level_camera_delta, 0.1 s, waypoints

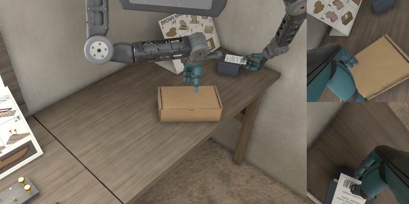R 508 888 1401, -76 33 57, 33 94 -11, 7, tips 15 33 124, 21 54 125, 4 55 125, -13 52 122. L 178 772 1033, 0 97 -24, 5 -24 -97, 93, tips 15 7 124, 21 -101 126, 4 -101 125, -12 -102 122. Base. Camera 966, 1 65 76, 100 -1 0

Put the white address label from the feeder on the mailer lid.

R501500499500499501493t500504500i500497500m500495500r500500500 L500501500500499500501t500501500m500501501r500500500 B499500500
